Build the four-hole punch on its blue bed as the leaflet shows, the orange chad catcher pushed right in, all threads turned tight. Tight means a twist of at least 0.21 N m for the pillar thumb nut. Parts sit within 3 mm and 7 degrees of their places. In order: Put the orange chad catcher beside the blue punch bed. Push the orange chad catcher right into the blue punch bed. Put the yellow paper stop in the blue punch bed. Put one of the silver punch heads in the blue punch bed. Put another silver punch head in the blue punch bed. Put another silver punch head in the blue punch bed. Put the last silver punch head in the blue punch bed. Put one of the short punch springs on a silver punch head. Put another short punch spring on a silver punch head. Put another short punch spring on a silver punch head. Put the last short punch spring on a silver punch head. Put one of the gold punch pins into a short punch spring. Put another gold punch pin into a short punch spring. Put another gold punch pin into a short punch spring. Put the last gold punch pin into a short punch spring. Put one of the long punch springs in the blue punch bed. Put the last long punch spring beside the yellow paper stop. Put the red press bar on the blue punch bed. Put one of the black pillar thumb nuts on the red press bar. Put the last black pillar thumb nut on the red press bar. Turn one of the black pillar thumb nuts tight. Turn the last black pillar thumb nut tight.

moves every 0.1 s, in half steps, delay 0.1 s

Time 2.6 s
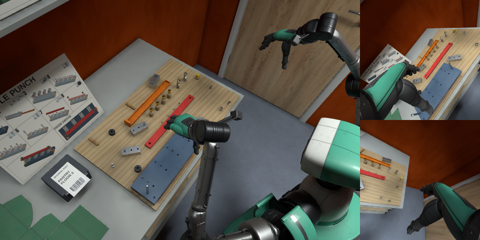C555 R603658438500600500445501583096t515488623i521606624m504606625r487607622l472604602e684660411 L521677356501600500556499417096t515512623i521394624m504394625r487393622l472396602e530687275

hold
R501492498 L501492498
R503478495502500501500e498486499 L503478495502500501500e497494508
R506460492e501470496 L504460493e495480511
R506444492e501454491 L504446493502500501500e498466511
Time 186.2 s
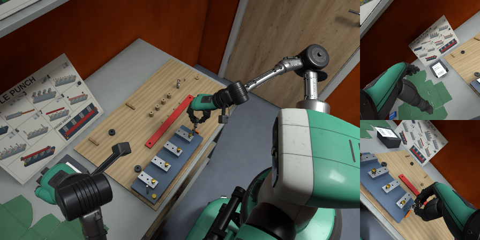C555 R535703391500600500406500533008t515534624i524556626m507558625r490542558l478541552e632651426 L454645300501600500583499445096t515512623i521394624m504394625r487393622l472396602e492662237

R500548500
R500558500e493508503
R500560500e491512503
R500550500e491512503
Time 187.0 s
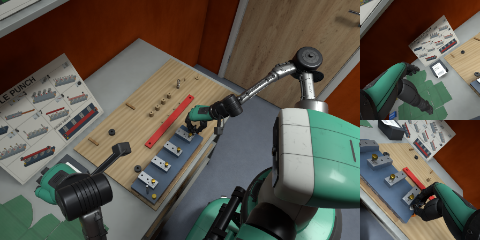C555 R535719391500600500406500533008t515534624i524556626m506557625r490542557l478541552e630656428 L454645300501600500583499444096t515512623i521394624m504394625r487393622l472396602e492662236

hold
Rt501506499i499496499m500498499
Rt500502500i500499500m500499500
Rt500499500i500501500m500501500
Ri500501500m500501500
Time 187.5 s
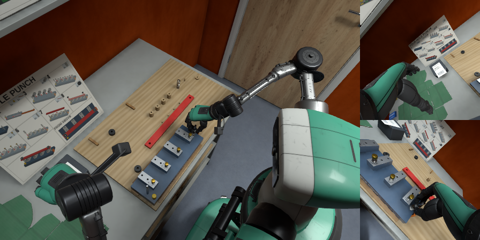C555 R535719391500600500406500533009t515533625i524557626m506557625r490542557l478541552e630656428 L454645300501600500583499445096t515512623i521394624m504394625r487393622l472396602e492662236

Rt500498500i500502500m500502500
Rt500498500i500503500m500503500
Rt500495500i500507500m500506500r500499501l500500501
Rt500494500i500509500m500508500r500500502l500500503
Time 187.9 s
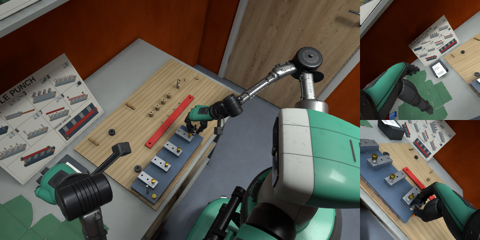C555 R535719391500600500406501533015t515531625i524560626m506560625r490542557l478541552e630656428 L453645300501600500583499445096t515512623i521394624m504394625r487393622l472396602e492662236

Rt500496500r500498506l500500503
Rl501498505
Rr500500504l501498503
Rr500500502l501499503
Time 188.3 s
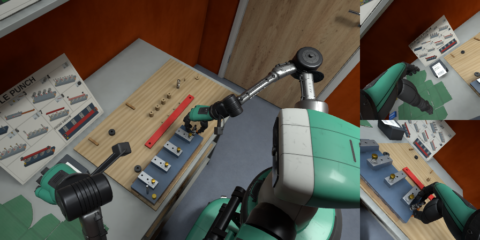C555 R535719391500600500406500533027t515526625i524568626m506567625r490540563l479539558e630656428 L454645300501600500583499445096t515512623i521394624m504394625r487393622l472396602e492662236

R501498498r500500502l500500502
R500484500r500500502
R498466503
R494446523
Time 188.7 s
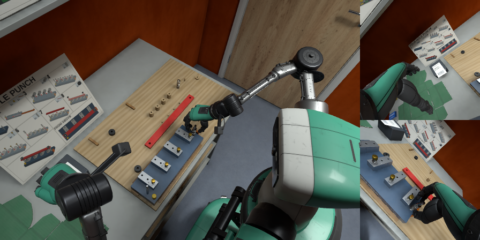C555 R535717391500600500406500533027t515526625i524568626m506568625r490540566l478539559e630655428 L453645300501600500583499445096t515512623i521394624m504394625r487393622l472396602e492662236

R489440548
R481460586
R474488615
R471508632e510512499
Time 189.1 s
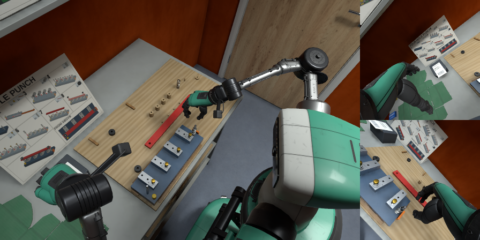C555 R532708403500600500406500533027t515526625i524568626m506568625r490541566l478539560e634655427 L454645300501600500583499445096t515512623i521394624m504394625r487393622l472396602e492662236

R469514636
R469512636
R469514636
R469514636
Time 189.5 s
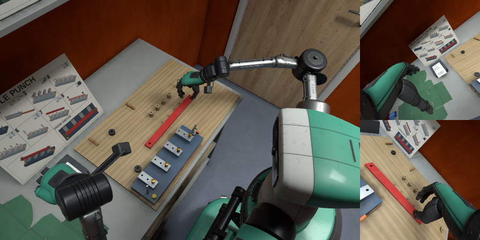C555 R525711434501600499406501533027t515526625i524568626m506568625r490541566l478539560e633657428 L454645300501600500583499445096t515512623i521394624m504394625r487393622l472396602e492662236

R469516633e456498504
R471524618e453500505
R476532597503500502500e455506503
R486538560
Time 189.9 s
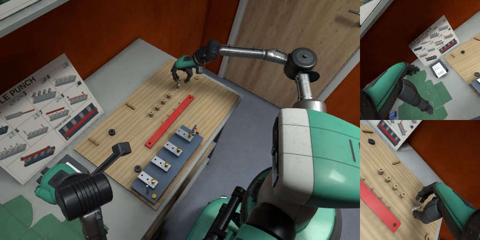C555 R521715456501600499406501533027t515526625i524568626m506568625r490541566l478539560e626657428 L453645300501600500583499445096t515512623i521394624m504394625r487393622l472396602e492662236

R495536526
R498522503
R499508497
hold
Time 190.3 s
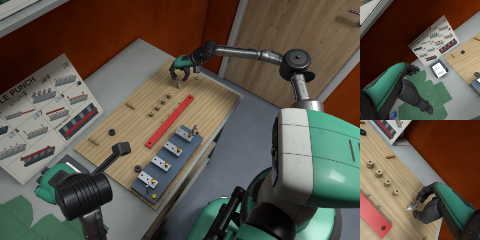C555 R519721461500600500406500533027t515526625i524568626m506568625r490541566l478539560e622660429 L454645300501600500583499445096t515512623i521394624m504394625r487393622l472396602e492662237

hold
R500500500
R500504500
R500514500
R500520500498502499500
